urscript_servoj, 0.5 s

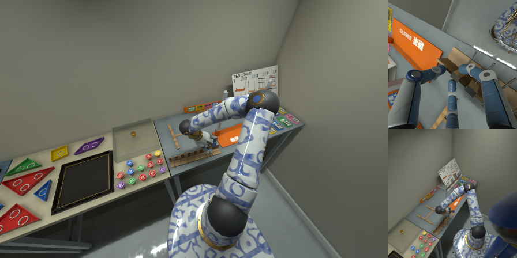R joints 53 53 63 126 94 -80 157, 420 -152 57, -3 -55 -83, 6 83 -56, 30, tips 0 -23 147, 20 11 147, -19 11 147. Torso joints 535. Base. Head -22 48. Camera 13 121 738, 62 -25 -74, -38 -93 0
servoj([0.9279, 0.9261, 1.1001, 2.1910, 1.6427, -1.3960, 2.7429])
rq_move(201)
set_thumb([0.000, -0.023, 0.147])
set_index([0.020, 0.011, 0.147])
set_middle([-0.019, 0.011, 0.147])
set_torso([0.535])
set_base([0.000, 0.000, 0.0000])
set_head([-0.3845, 0.8388])

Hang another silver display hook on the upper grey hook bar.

servoj([0.9288, 0.9255, 1.1007, 2.1915, 1.6429, -1.3955, 2.7424])
rq_move(232)
set_thumb([0.000, -0.014, 0.147])
set_index([0.012, 0.007, 0.147])
set_middle([-0.012, 0.007, 0.147])
set_base([0.000, 0.000, 0.0001])
